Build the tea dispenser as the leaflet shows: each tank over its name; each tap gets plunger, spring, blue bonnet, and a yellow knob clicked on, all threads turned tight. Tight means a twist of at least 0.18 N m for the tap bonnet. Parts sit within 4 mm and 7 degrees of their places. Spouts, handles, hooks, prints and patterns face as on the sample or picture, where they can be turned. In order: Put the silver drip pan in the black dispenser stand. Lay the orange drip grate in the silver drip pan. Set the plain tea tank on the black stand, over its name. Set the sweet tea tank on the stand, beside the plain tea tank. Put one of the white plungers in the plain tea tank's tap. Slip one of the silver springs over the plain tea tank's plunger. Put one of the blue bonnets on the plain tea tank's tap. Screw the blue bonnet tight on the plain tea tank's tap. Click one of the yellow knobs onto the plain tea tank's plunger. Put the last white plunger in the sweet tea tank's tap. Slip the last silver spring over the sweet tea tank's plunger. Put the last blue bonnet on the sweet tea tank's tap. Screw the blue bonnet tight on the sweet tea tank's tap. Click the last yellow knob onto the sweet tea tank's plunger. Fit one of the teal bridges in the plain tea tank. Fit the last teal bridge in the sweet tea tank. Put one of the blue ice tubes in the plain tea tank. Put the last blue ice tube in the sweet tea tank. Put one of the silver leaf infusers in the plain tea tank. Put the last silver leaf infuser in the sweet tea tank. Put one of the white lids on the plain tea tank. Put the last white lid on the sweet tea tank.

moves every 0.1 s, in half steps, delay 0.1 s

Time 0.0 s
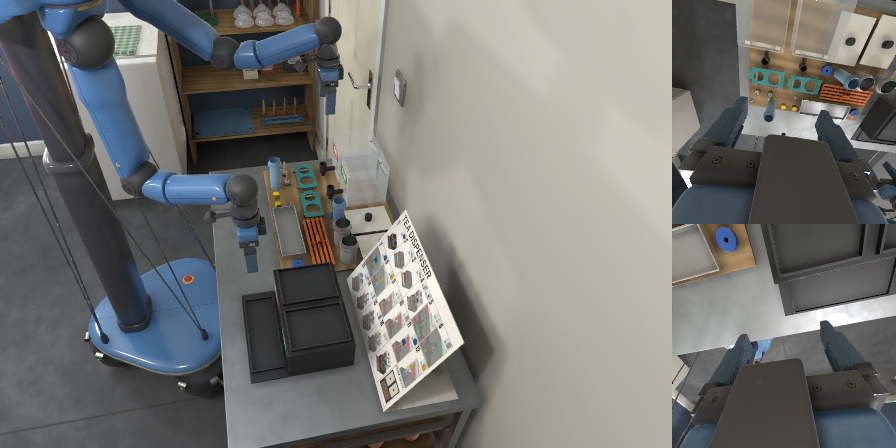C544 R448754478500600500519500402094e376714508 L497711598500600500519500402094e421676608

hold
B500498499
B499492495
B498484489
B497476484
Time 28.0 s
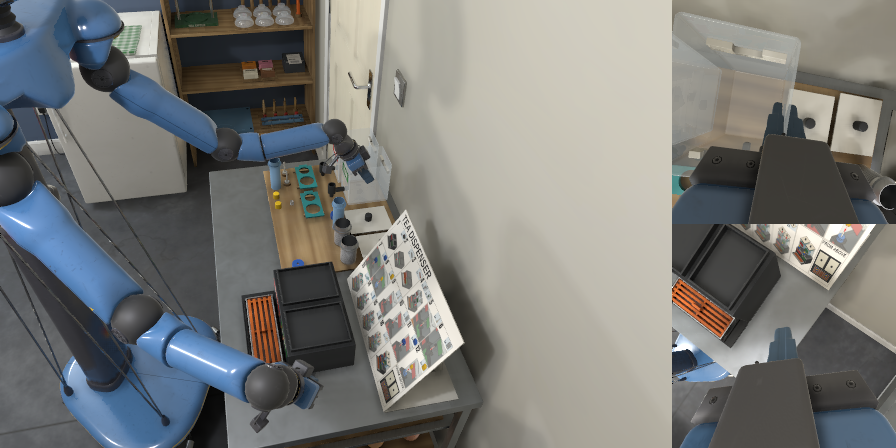C544 R492749384531582548584500445000e405711396 L534760571551585511522499402007e426716550

L506412436
L500422428
L492432423
L484442416
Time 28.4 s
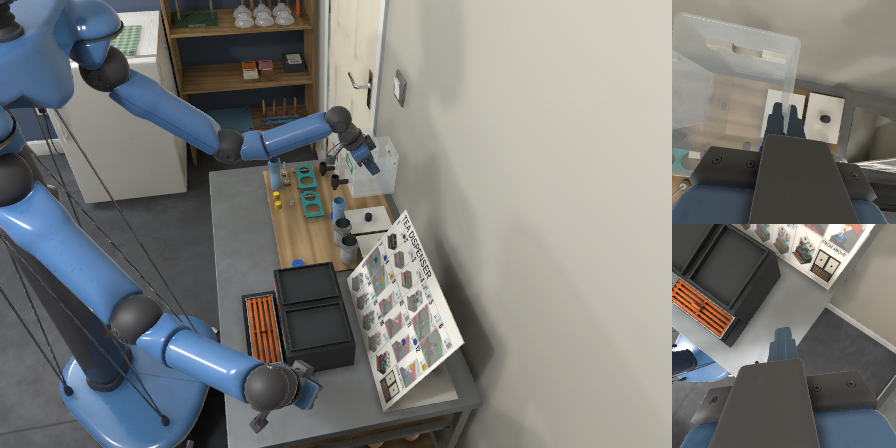C544 R491749383531582548584500445000e405711396 L535742556551585511522499402007e428714543

L477450411501502502500
L473458406
L470464405
L467472405
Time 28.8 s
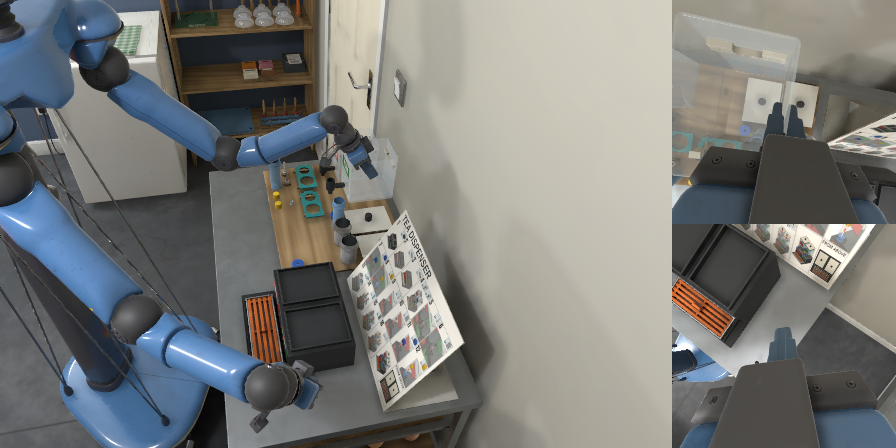C544 R491749384531582548584500445000e405711396 L530732536551585510521500402007e427715533

L464476404
L463482405
L463488405
L461496405
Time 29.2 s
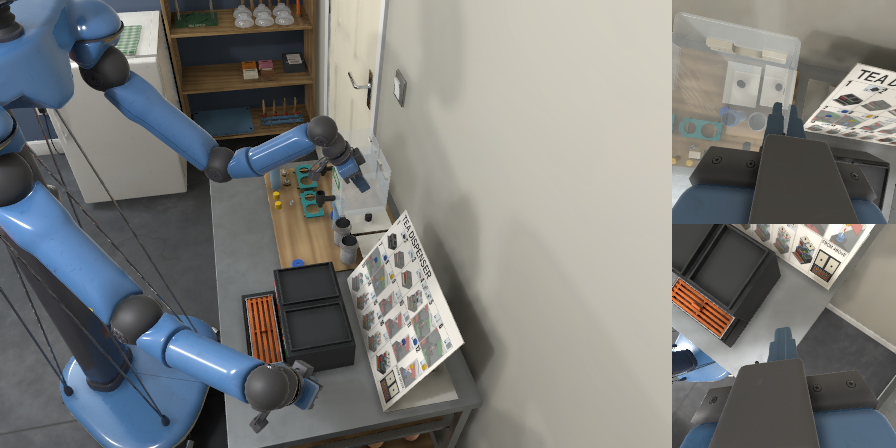C544 R491749383531582548584500445000e405711396 L522728514551585511521500402007e424717523

L458502405502500499500
L458504405
L460504404
L464506404
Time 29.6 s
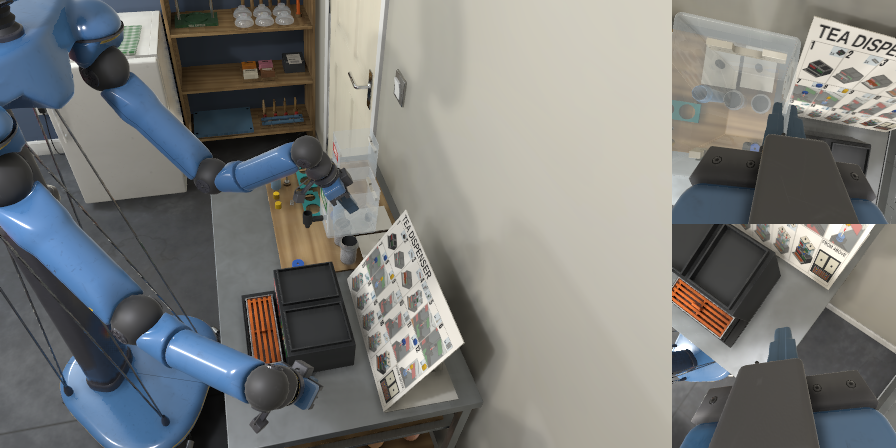C544 R491749383531582548584500445000e405711396 L514729493551585511521500402007e419718513

L466508403
L469506404
L473506402
L473508399501502497500
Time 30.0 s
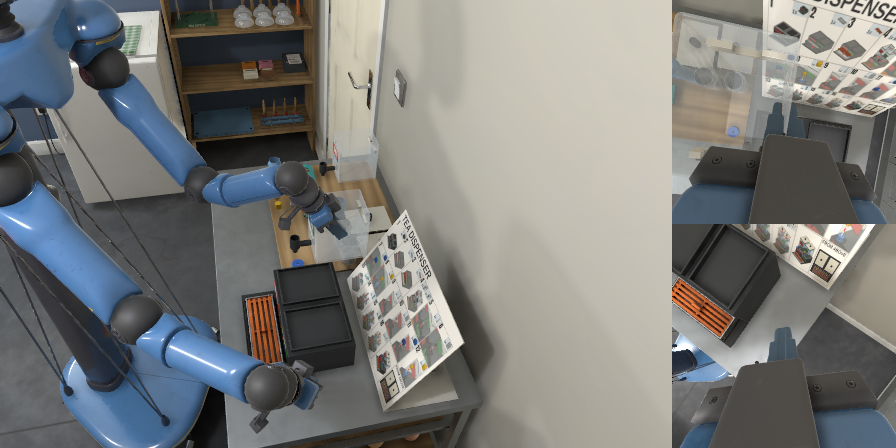C544 R491749383531582548584500445000e405711396 L507731471551585511521500402007e416715502

L476508400
L476510400
L476506400
L476508400
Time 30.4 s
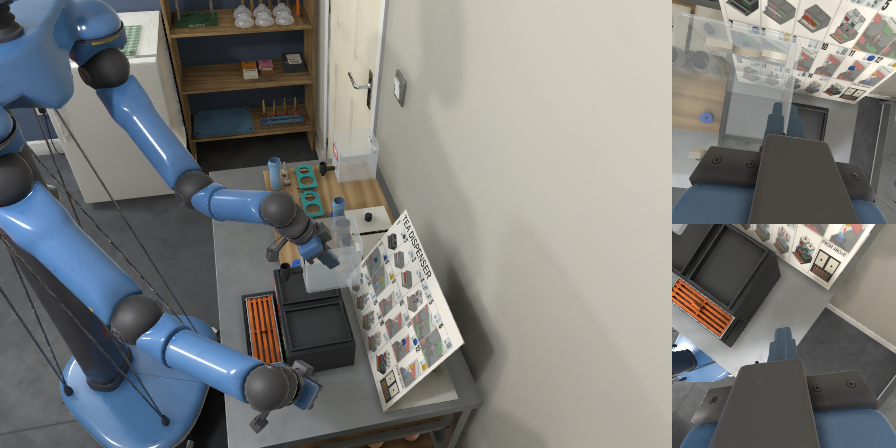C544 R491749383531582548584500445000e405711396 L502734449552585511521500402007e414709491

L479508401
L480506407
L481506418
L484514443
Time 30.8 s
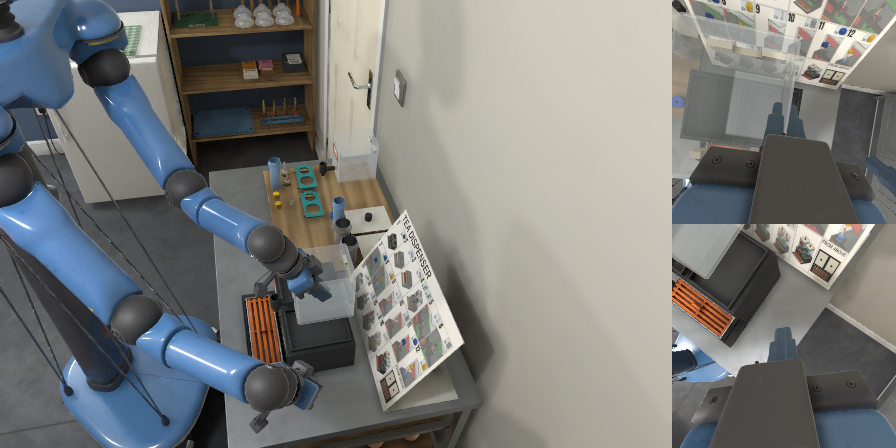C544 R491749383531582548584500445000e405711396 L497736427552585511521500402007e414696479

L490522471
L496520493
hold
L499498503501500502500
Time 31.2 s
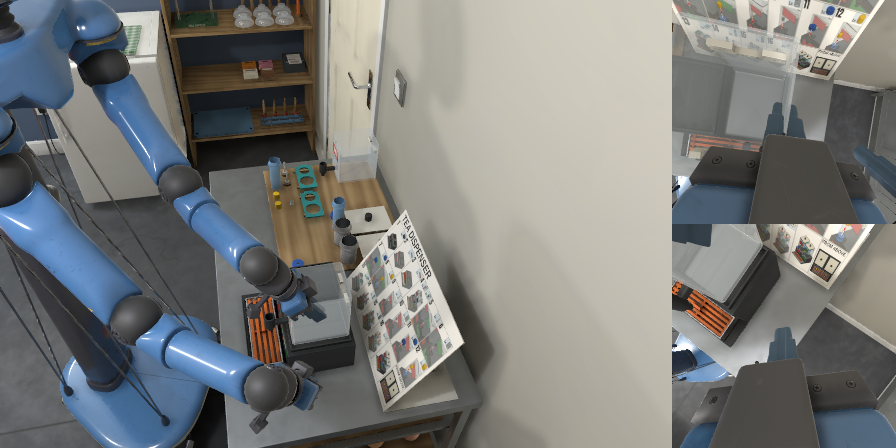C544 R491749383531582548584500445000e405711396 L496741421552585511520500402007e413692476

hold
hold
L499502503
L499510503
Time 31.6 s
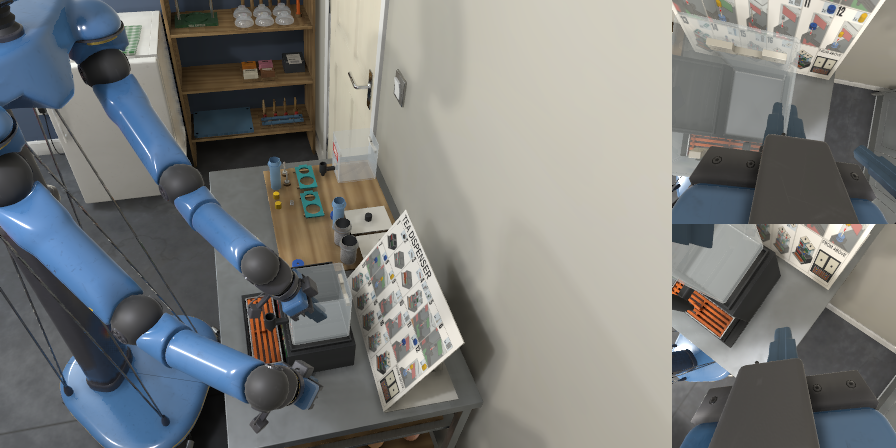C544 R491749383531582548584500445000e405711396 L496741421552585510520500402007e414692476

L499516503503502501500
L499516503
L499514503
L496516502
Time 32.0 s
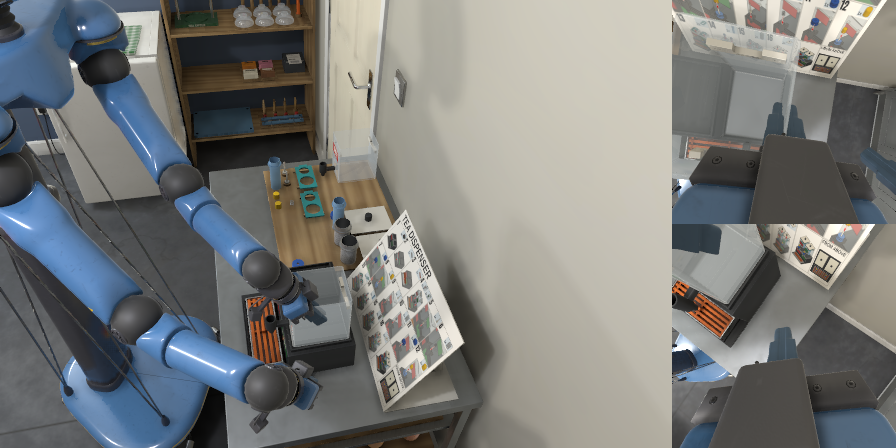C544 R491749383531582548584500445000e405711396 L496744421552585511520500402007e414691476

L496518502
hold
hold
hold
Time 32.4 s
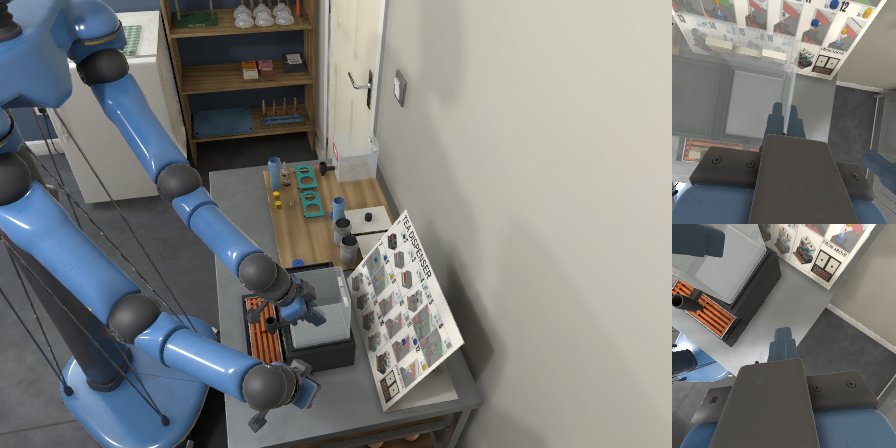C544 R491749384531582548584500445000e405711396 L495745421554584511520500402007e413692476

L501512502
L501500502
L501486502
L499476503
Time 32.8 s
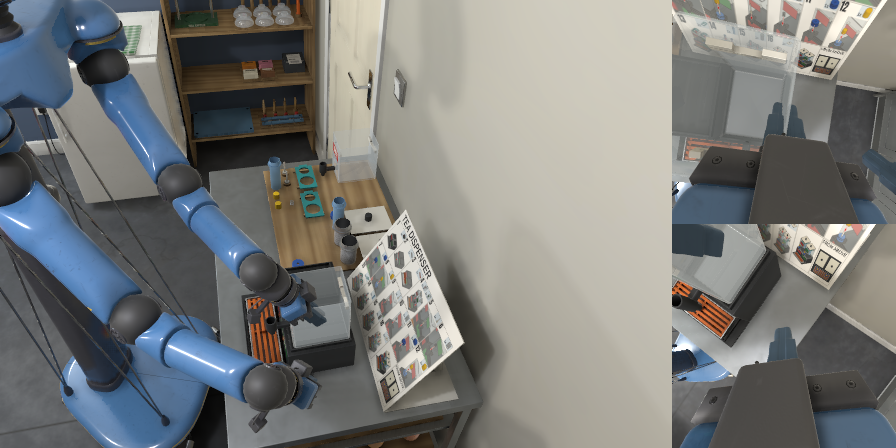C544 R491749383531582548584500445000e405711396 L496744421552585511520500402007e414692476

L498468501
L496478500500500500500
hold
hold
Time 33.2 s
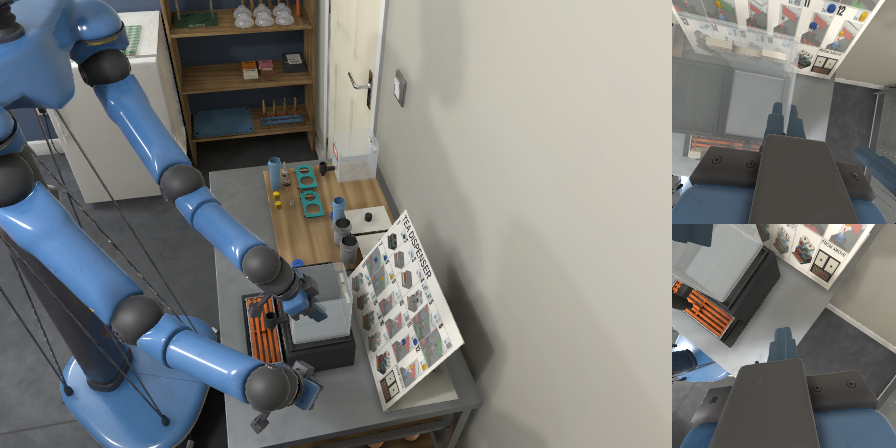C544 R491749383531582548584500445000e405711396 L496740421551585510520500402007e414692476

hold
L501508502
L500516504502498499500
L497518504
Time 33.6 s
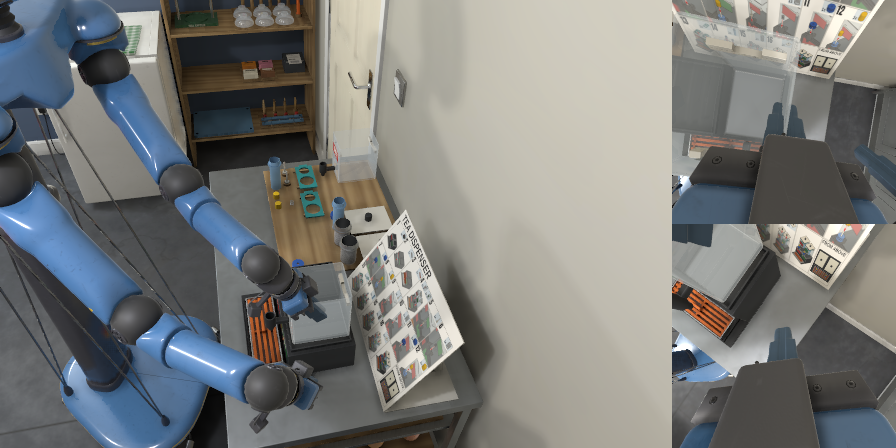C544 R491749383531582548584500445000e405711396 L496742421551585510520500402007e414692477

L498514501
L498514501
L496516502
L496516502
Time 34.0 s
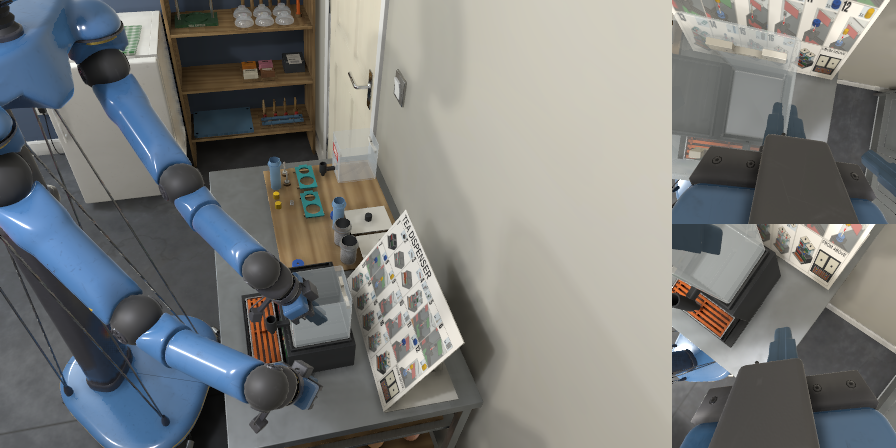C544 R491749383531582548584500445000e405711396 L496744421553584511521500402007e413692476

hold
hold
L501500502
L501486502
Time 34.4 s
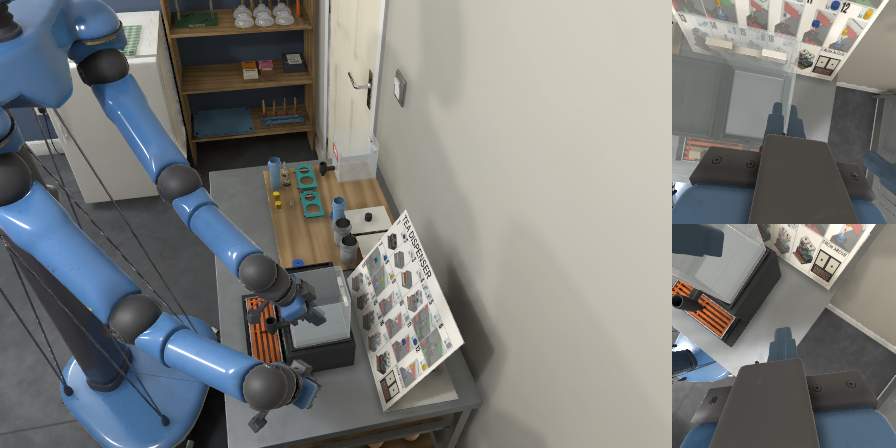C544 R491749384531582548584500445000e405711396 L495745421554584511521500402007e413692476

L499476503
L499468503
L496478502
hold
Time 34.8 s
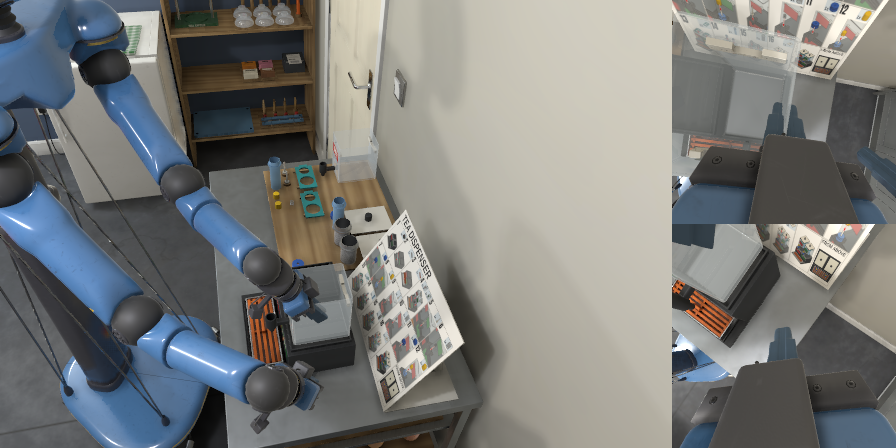C544 R492749383531582548584500445000e405711396 L496741422551585511520500402007e414692477

hold
hold
L497508499
L496516500
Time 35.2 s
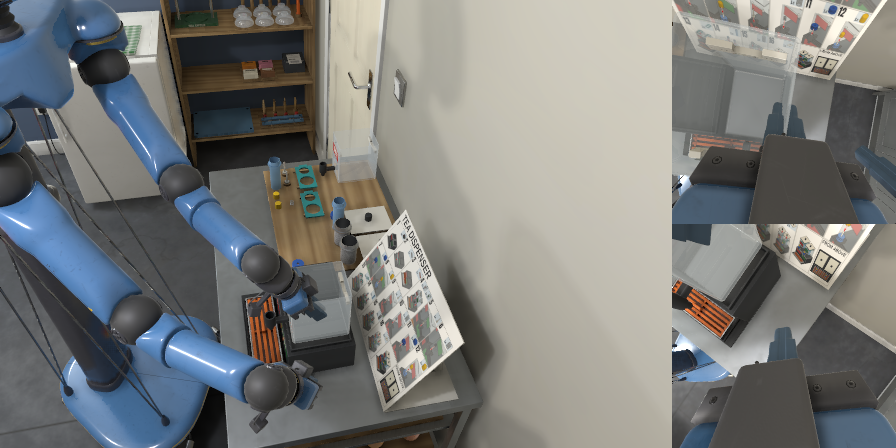C544 R491749383531582548584500445000e405711396 L496740422551585511520500402007e414692476

L496518502
L498514501
L498514501
L498512501
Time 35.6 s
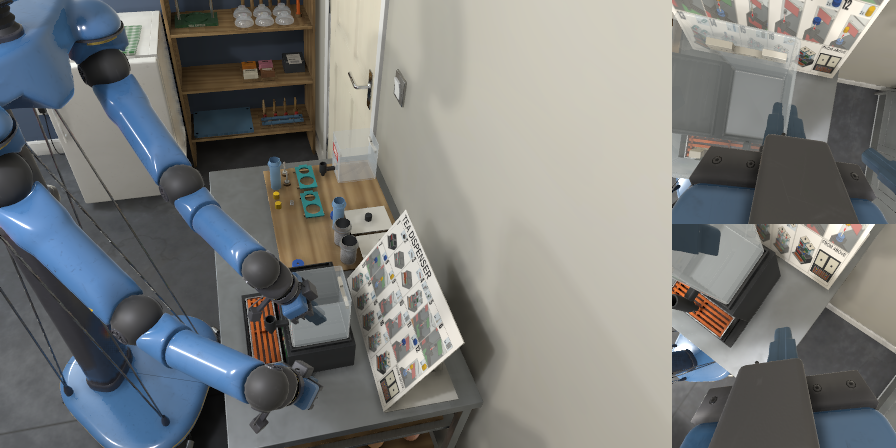C544 R491749383531582548584500445000e405711396 L495745422551585511520500402007e414692476

L498506501
L498500501
hold
hold
L498500501500500500513
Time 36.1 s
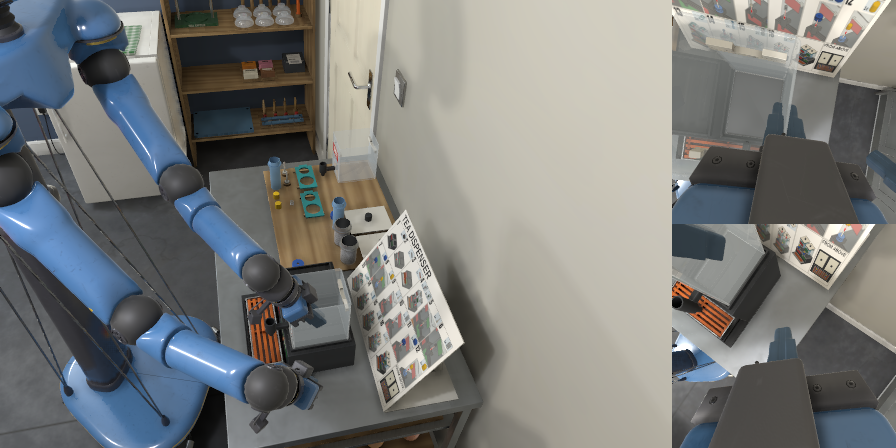C544 R491749383531582548584500445000e405711396 L495747422551585511520500402007e414692476

hold
hold
hold
hold
hold
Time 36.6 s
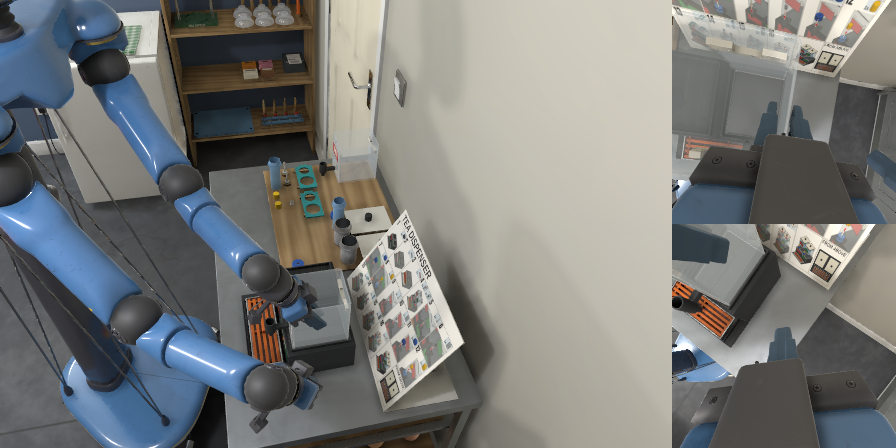C544 R491749383531582548584500445000e405711396 L495747422551585511520500402020e414692476

L503484501
L504458500
L510430502
L515410508
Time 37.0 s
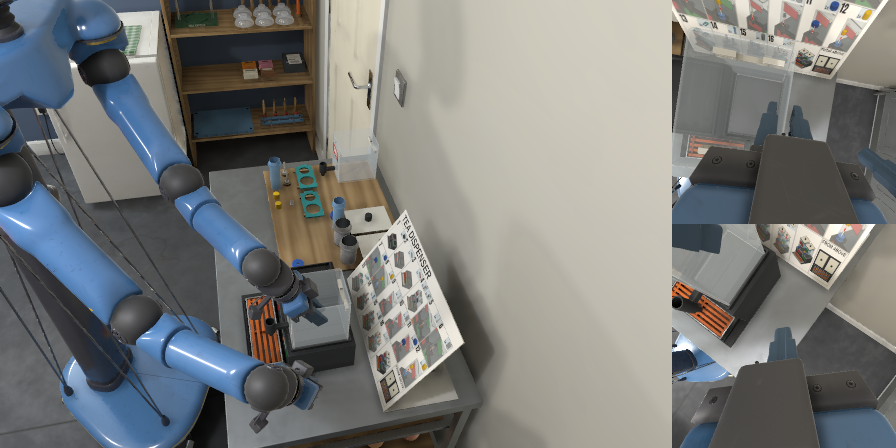C544 R491749383531582548584500445000e405711396 L496738422551585511520500402020e414691476

L521408528499500503504
L527422553
L534448579499500503500
L536468594
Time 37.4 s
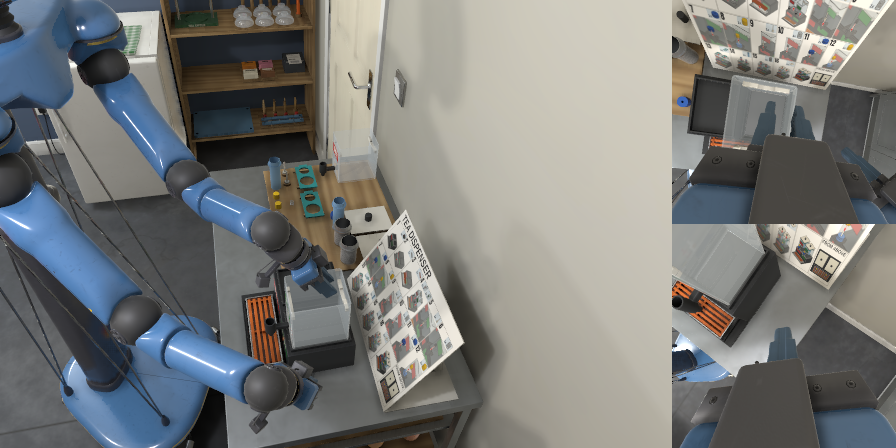C544 R491749383531582548584500445000e405711396 L502721432550586510520500402024e419692481

L536480598499500503500
L535482599500498504500
L533484600
L531486601501500502500
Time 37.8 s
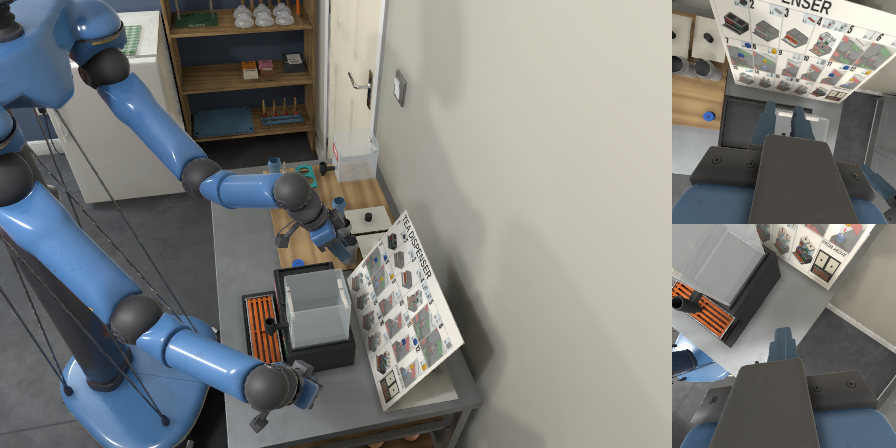C544 R491749383531582548584500445000e405711396 L510717455548587510521500402024e424699492

L526488604
L519490605501500502500
L514496607
L511498606499498503500
